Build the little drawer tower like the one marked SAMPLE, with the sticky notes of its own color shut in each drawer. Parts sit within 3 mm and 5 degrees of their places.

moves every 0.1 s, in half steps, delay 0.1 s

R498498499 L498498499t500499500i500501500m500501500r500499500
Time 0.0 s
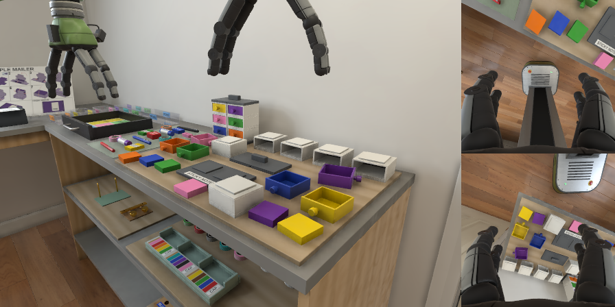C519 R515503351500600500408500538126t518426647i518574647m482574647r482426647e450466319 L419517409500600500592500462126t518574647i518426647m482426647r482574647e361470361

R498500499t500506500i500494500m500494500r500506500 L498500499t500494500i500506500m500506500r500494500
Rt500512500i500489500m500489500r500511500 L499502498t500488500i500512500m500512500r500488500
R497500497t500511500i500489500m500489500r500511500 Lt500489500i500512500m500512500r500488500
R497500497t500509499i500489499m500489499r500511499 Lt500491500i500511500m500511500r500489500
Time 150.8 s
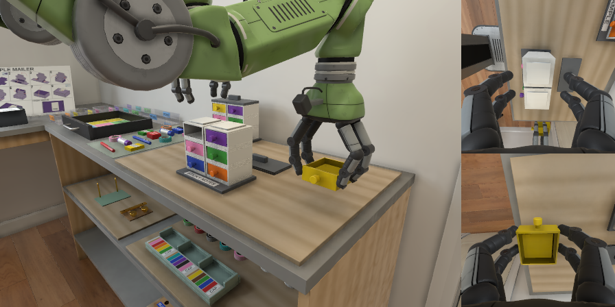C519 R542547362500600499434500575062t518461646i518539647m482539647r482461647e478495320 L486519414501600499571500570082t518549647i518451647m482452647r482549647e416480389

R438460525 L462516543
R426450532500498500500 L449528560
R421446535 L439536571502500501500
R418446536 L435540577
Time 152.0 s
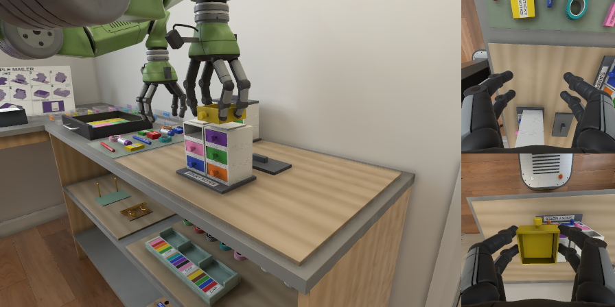C519 R490523384501600499432501573062t518461646i518539647m482539647r482461647e467482315 L450540457501600499571501570082t518549647i518451647m482452647r482549647e406487395

R414512535 L479510521
R429530529502498501500 L491502508
R441550522
R456552520
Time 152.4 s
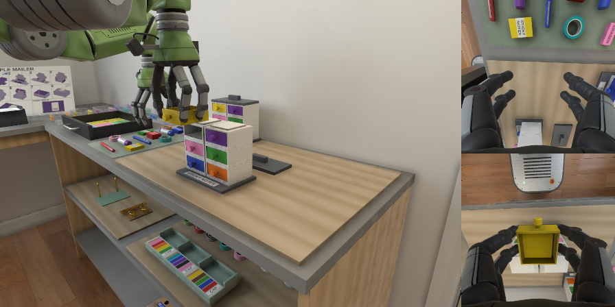C519 R475527391501600499431501572062t518461646i518539647m482539647r482461647e467483317 L446543462500600500571500570082t518549647i518451647m482452647r482549647e406487396

R470542518
R487528515
R503516511
R505506506
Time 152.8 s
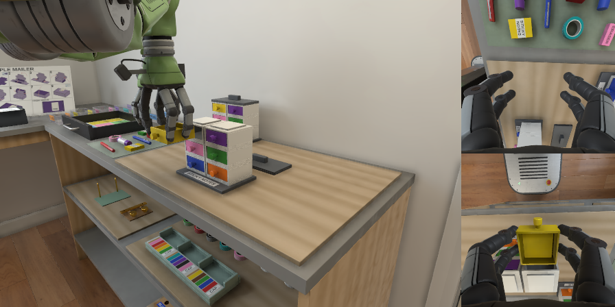C519 R468537395501600500431501572062t518461646i518539647m482539647r482461647e466487320 L446543462500600500571500570082t518549647i518451647m482452647r482549647e406487396

hold
hold
R501498498
hold
hold
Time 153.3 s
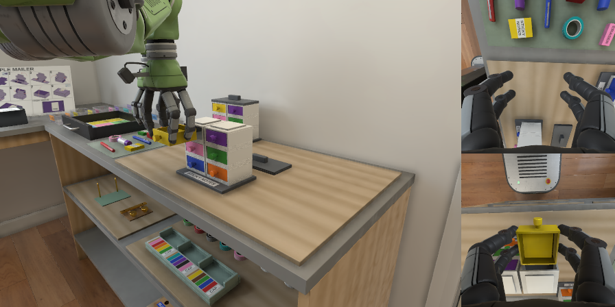C519 R469537396500600500431500572062t518461646i518539647m482539647r482461647e467488320 L446542462500600500571500570082t518549647i518451647m482452647r482549647e406487396

hold
R503500503500498500500
R508502507499496502500
R510500507
R508500507
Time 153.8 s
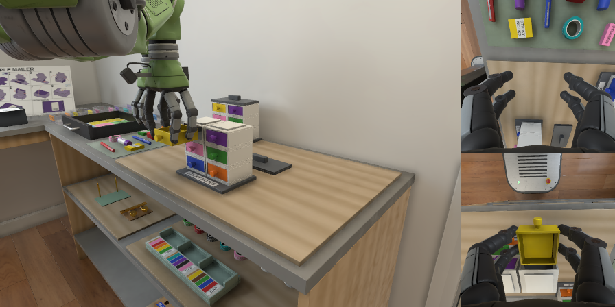C519 R470538397500600500430500571062t518461646i518539647m482539647r482461647e467488322 L446542462500600500571500570082t518549647i518451647m482452647r482549647e406487396

R508500507
R510498509
R514498510
R515498513
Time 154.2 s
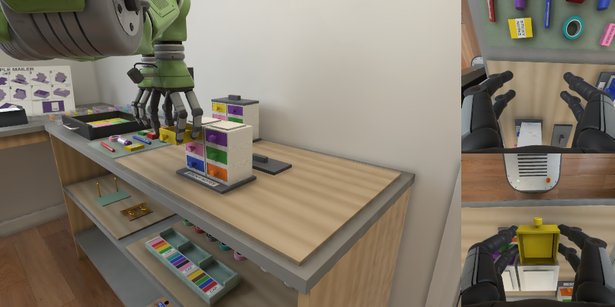C519 R472538400499600499430500571062t518461646i518539647m482539647r482461647e467488325 L446542462500600500571500570082t518549647i518451647m482452647r482549647e406487396

R514498510
R508500507
R503500503
hold
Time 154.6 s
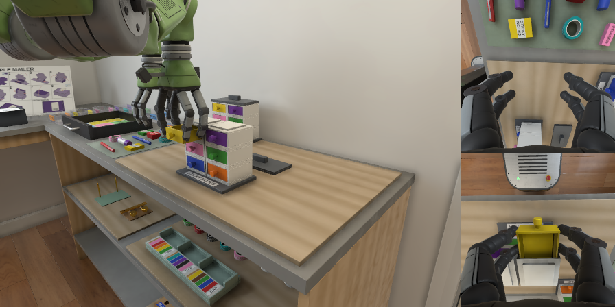C519 R475538402499600500430500571062t518461646i518539647m482539647r482461647e468488327 L446542462500600500571500570082t518549647i518451647m482452647r482549647e406487396

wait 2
R501498498
hold
R501498496
R501498496
R501498498
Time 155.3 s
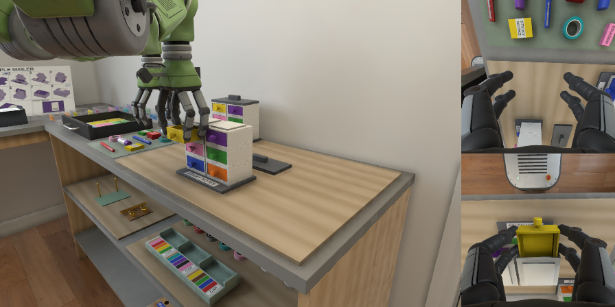C519 R475538402499600500430500571062t518461646i518539647m482539647r482461647e468488327 L446542462500600500571500570082t518549647i518451647m482452647r482549647e406487396

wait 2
Rt500504500i500493499m500493499
R501502498t500502500i500497500m500497500r500503500
Rt500499500i500501500m500501500r500499500
Rr500499500
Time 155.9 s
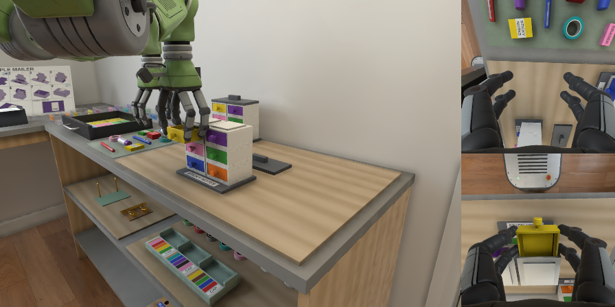C519 R475538402499600500430500571062t518461647i518539647m482539647r482461647e468488327 L446542462500600500571500570082t518549647i518451647m482452647r482549647e406487396

R499498498t500498500i500502500m500502500r500498500
R497498497t500498500i500502500m500502500r500498500
R489500488502500499500t500496500i500504500m500504500r500496500
R478502477503500497500t500496500i500504500m500504500r500495500
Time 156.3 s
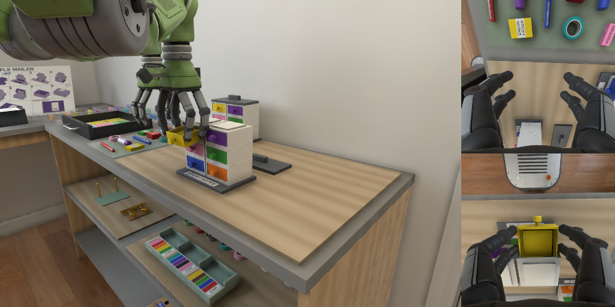C519 R474538402500600500430500571068t518458647i518542647m482542647r482458647e468488325 L446543462500600500571500570082t518549647i518451647m482452647r482549647e406487396

R462502461506500493500
R449504449509500492500t500498500r500498500 L499498498
R445506454506500493500
R450508470504502495500
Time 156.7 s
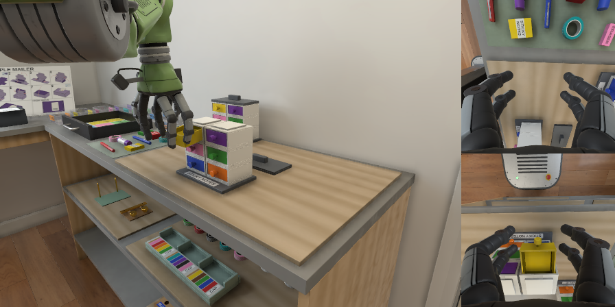C519 R466539394505600505430500571074t518455647i518545647m482545647r482455647e466489316 L446542462500600500571500570082t518549647i518451647m482452647r482549647e406487396

R454516501
R457520525
R466518529
R477512520
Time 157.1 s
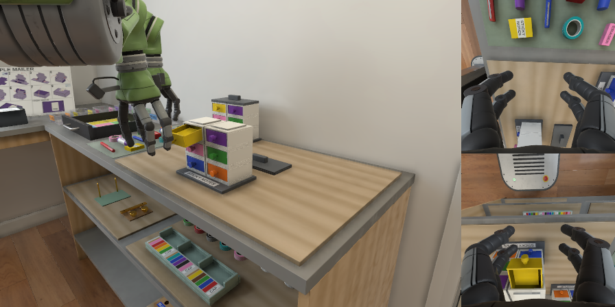C519 R456543395507600506430501572074t518455647i518545647m482545647r482455647e466490315 L446542462500600500571500570082t518549647i518451647m482452647r482549647e406487396

R488504511502500501500
R498500506
R505492506
R508486507
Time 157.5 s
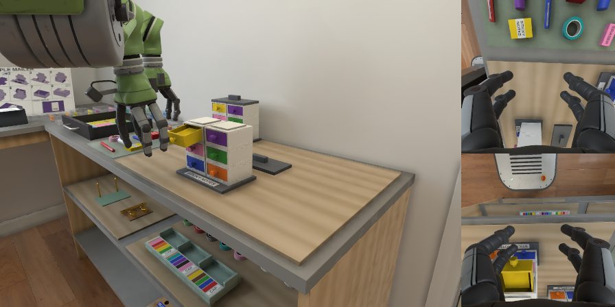C519 R455544398507600506430500572074t518455647i518545647m482545647r482455647e465490319 L446542462500600500571500570082t518549647i518451647m482452647r482549647e406487396

R510484507
R510484509
R513484512
R517486513
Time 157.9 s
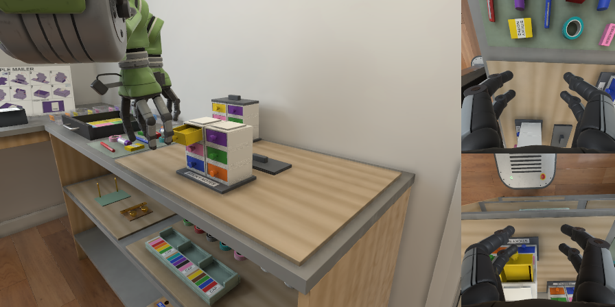C519 R457540400506600506430500572074t518455647i518545647m482545647r482455647e465489321 L446543462500600500571500570082t518549647i518451647m482452647r482549647e406487396

R521490519
R523496521
R523500521
R521498519
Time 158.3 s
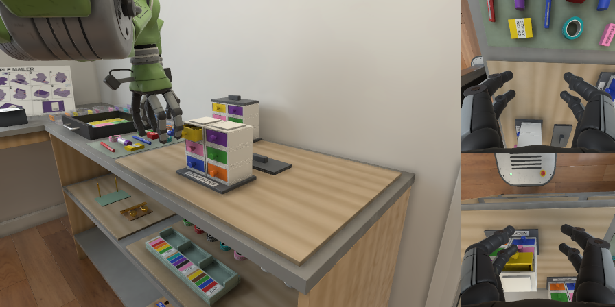C519 R462539405506600506430500572074t518455647i518545647m482545647r482455647e465488325 L446542462500600500571500570082t518549647i518451647m482452647r482549647e406487396

R515498513
R508500507
R504500501
hold
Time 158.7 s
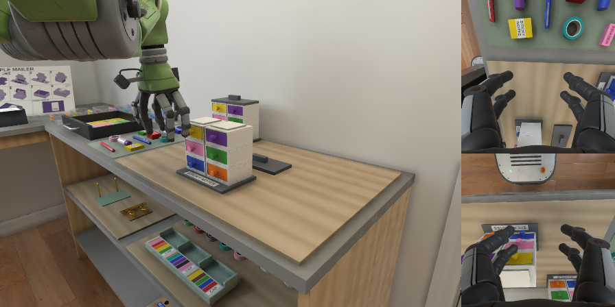C519 R465539408506600506430500572074t518455647i518545647m482545647r482455647e465488328 L446542462500600500571500570082t518549647i518451647m482452647r482549647e406487396

hold
R493496489
R486492483
R491476487500496500500
R501458496500492500500t500503500i500498500m500497500r500503500
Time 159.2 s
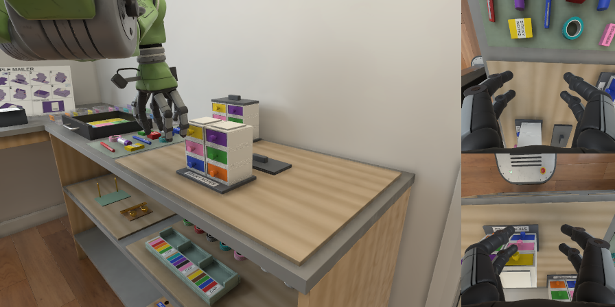C519 R463538406506600506430500572074t518455647i518545647m482545647r482455647e465488326 L446543462500600500571500570082t518549647i518451647m482452647r482549647e406487396

R514458502498488499500t500509500i500492500m500492500r500508500
R525462506498482499500t500512500i500488500m500488500r500512500
R534470510498474499500t500512500i500488500m500488500r500512500
R542478513498466499500t500512500i500488500m500488500r500512500
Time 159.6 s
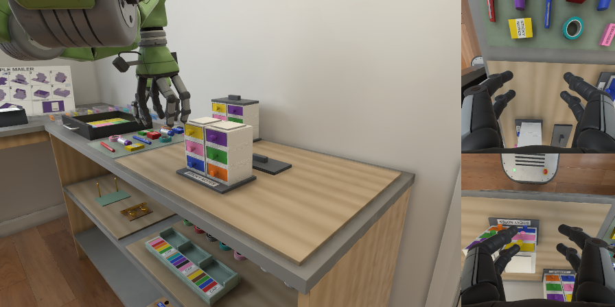C519 R466530407506600506424501565061t518462647i518539647m482538647r482461647e466485328 L446542462500600500571500570082t518549647i518451647m482452647r482549647e406487396

R546488514496464499500t500512500i500488500m500488500r500512500
R546494514496464499500t500511500i500488500m500488500r500512500
R546496514498464499500t500504499i500494499m500494499r500506499
R547498512499466498500t500501500i500498500m500498500r500502500
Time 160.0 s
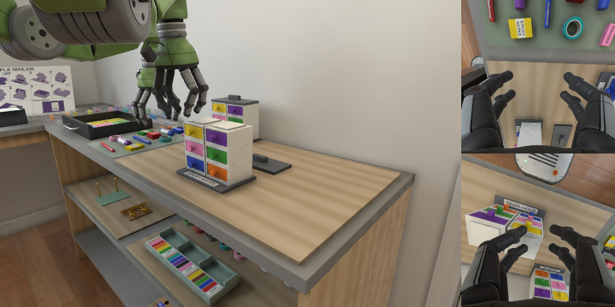C519 R476527410504600505409502542032t518477647i518525647m482524647r482475647e468484333 L446542462500600500571500570082t518549647i518451647m482452647r482549647e406487396

R545498511499466498500t500501500i500498500m500498500r500502500
R544496513499464498500t500505499i500493498m500493498r500507498
R544496513499464498500t500501500i500498500m500498500r500502500
R546498514497464497500t500502499i500496499m500496499r500503499
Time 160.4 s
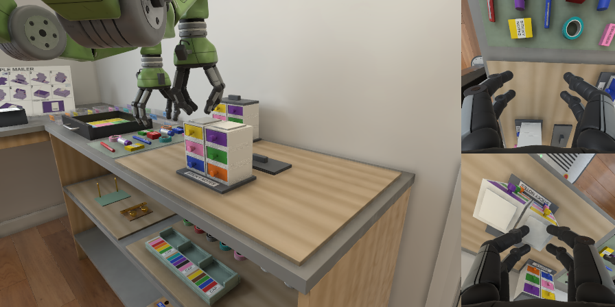C519 R486527414504600505401503517025t518480646i518520646m482520646r482479646e471485337 L446542462500600500571500570082t518549647i518451647m482452647r482549647e406487396

R546498514497464497500t500499501i500502501m500502501r500498501
R544496513499466498500
R545496511501466498500
R547496512501464496500
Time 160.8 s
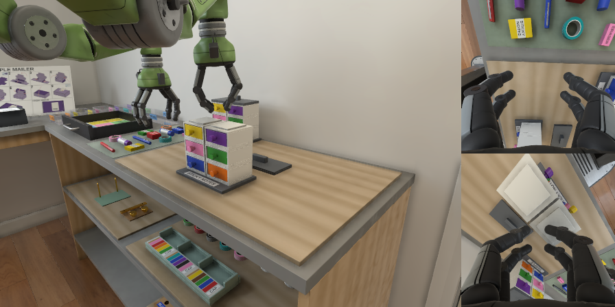C519 R497526418504600504401505486023t518480647i518519646m482519646r482480646e476485344 L446543462500600500571500570082t518549647i518451647m482452647r482549647e406487396

R546498514499464496500
R544498513499464496500
R544500513499464496500
R544506513501466496500
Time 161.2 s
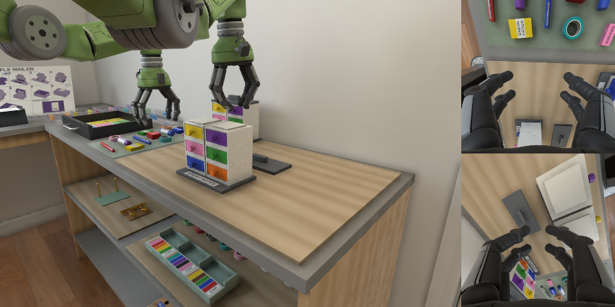C519 R507526421505600504409507459024t518480647i518520647m482519647r482480646e480486349 L446542462500600500571500570082t518549647i518451647m482452647r482549647e406487396

R541524510501468498500
R537546509501472498500
R529570507501478496500e507512504 Le503512503
R522588504501482496500
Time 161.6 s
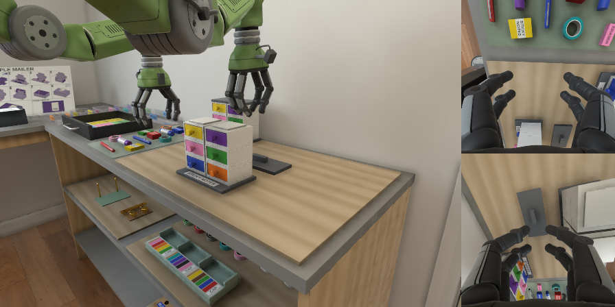C519 R515532424505600505419507441024t518480647i518520647m482519647r482480646e483488351 L446542462500600500571500570082t518549647i518451647m482452647r482549647e406487396

R516588503501486498500
R514576502502488499500
R508552500502492499500
R504530499501496498500
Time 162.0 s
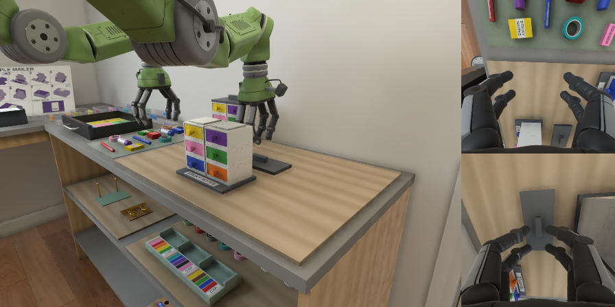C519 R520550425506600505427508432024t518480647i518520647m482519647r482480646e484491351 L446542462500600500571500570082t518549647i518451647m482452647r482549647e406489396

R501514498
R499504498502500499500
hold
hold
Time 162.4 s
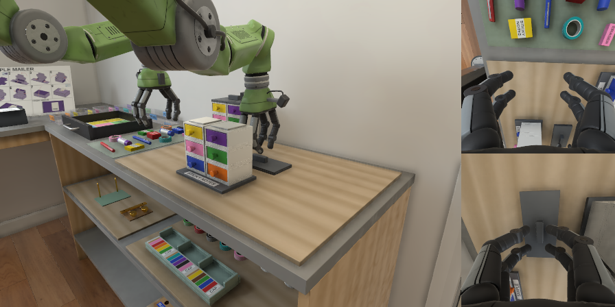C519 R521555425506600506428508431024t518480647i518520647m482519647r482480646e484492351 L446542462500600500571500570082t518549647i518451647m482452647r482549647e406489396

hold
hold
R499514498500498500500
R499528496t500503500i500497500m500497500r500502500
R499532496t500505500i500495500m500495500r500505500
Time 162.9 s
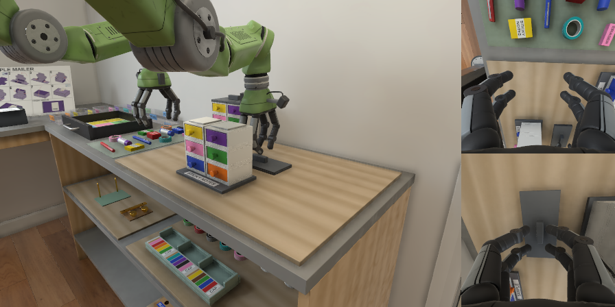C519 R520556425506600506429509431024t518480647i518520647m482519647r482480646e484493351 L446542462500600500571500570082t518549647i518451647m482452647r482549647e406489396

R501526498t500505500i500495500
R501516498t500505500i500495500m500495500r500505500
Rt500505500i500495500m500495500r500505500
Rt500505500i500495500m500495500r500505500
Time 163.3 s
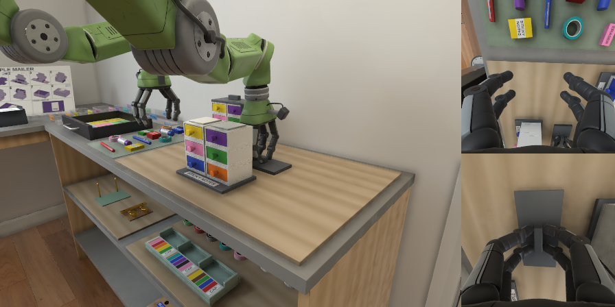C519 R521562425506600506429509430012t518486647i518515647m482514647r482485647e484494351 L446542462500600500571500570082t518549647i518451647m482452647r482549647e406489396

Rt500502499i500498499m500499499r500501499
Rt500505497i500493497m500494497r500506497
R499498498t500508496i500488495m500489495r500511495
R499484498t500509496i500488495m500488495r500512495
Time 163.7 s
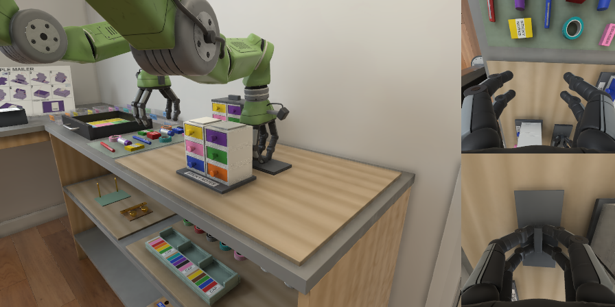C519 R521562425506600506429509430011t518487647i518514647m482513647r482486646e484494351 L446542462500600500571500570082t518549647i518451647m482452647r482549647e406489396

R497466497r500511496
R492440491
R488418484
R484404476
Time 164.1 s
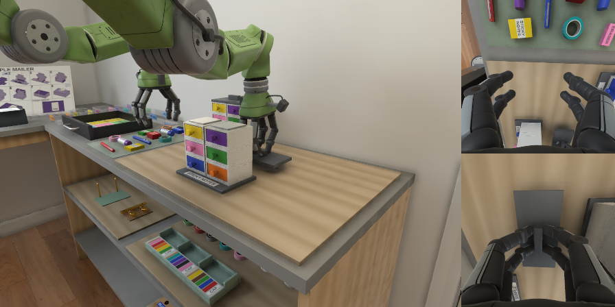C519 R520552424507600506429509430009t518488646i518513646m482513646r482487646e483493349 L446543462500600500571500570082t518549647i518451647m482452647r482549647e406489396

R479398473
R477400472
R480408471
R478430468
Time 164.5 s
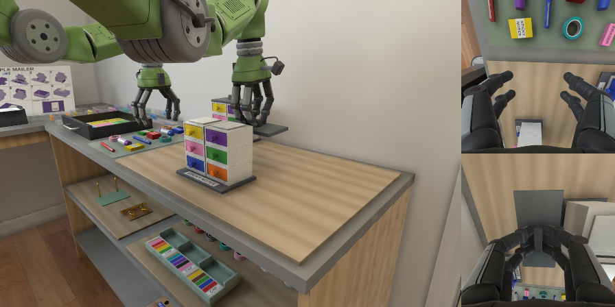C519 R515531418507600507429510430009t518488646i518513646m482513646r482487646e481487345 L446542462500600500571500570082t518549647i518451647m482452647r482549647e406489396

R475456465
R465482456
R459498448
R466506454
